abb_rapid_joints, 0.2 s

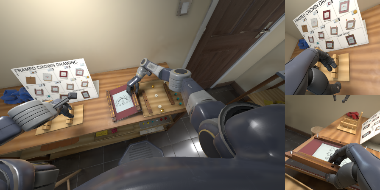R joints 5 68 -90 18 132 -93 -84, 497 -37 866, -49 10 -86, -12 98 18, 14, tips 15 32 125, 24 63 126, 6 60 124, -10 43 55, -22 42 50. L joints 83 95 -102 135 47 -76 91, 373 311 1000, 0 0 -100, -87 -50 0, 35, tips 15 -22 124, 24 -71 125, 7 -72 125, -10 -40 66, -21 -39 60. Torso joints 620. Base. Head -13 57. Camera 103 -14 1467, 52 -12 -84, -22 -97 0
T_ROB_R: MoveAbsJ [4.9,67.6,-90.0,17.7,132.4,-93.2,-84.1], vmax, fine, tool0;
T_ROB_R: g_MoveTo 14.5;
T_ROB_R: Set_thumb [15.4,32.3,124.6];
T_ROB_R: Set_index [24.0,63.3,125.7];
T_ROB_R: Set_middle [6.0,60.3,123.9];
T_ROB_R: Set_ring [-9.9,43.0,54.7];
T_ROB_R: Set_little [-21.8,42.0,50.4];
T_ROB_L: MoveAbsJ [83.0,94.6,-102.0,134.6,46.8,-75.6,90.6], vmax, fine, tool0;
T_ROB_L: g_MoveTo 34.8;
T_ROB_L: Set_thumb [14.6,-21.6,124.0];
T_ROB_L: Set_index [23.6,-71.2,124.9];
T_ROB_L: Set_middle [6.6,-71.5,125.3];
T_ROB_L: Set_ring [-9.7,-39.8,66.0];
T_ROB_L: Set_little [-21.4,-39.5,59.5];
Set_torso [619.5];
Set_base [0.0,0.0,0.0];
Set_head [-13.0,57.3];

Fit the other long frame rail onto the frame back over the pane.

T_ROB_R: MoveAbsJ [5.6,68.0,-90.0,19.2,132.3,-93.4,-83.0], vmax, fine, tool0;
T_ROB_R: g_MoveTo 0.0;
T_ROB_R: Set_thumb [17.5,41.9,122.0];
T_ROB_R: Set_index [23.3,55.3,123.3];
T_ROB_R: Set_middle [6.0,59.8,123.7];
T_ROB_R: Set_ring [-10.5,42.1,56.0];
T_ROB_R: Set_little [-21.6,42.0,51.0];
T_ROB_L: MoveAbsJ [83.1,94.6,-102.0,134.7,46.8,-75.6,90.7], vmax, fine, tool0;
T_ROB_L: Set_thumb [14.7,-21.5,124.0];
T_ROB_L: Set_middle [6.5,-72.1,125.2];
T_ROB_L: Set_little [-21.1,-39.5,59.0];
Set_head [-12.9,57.2];
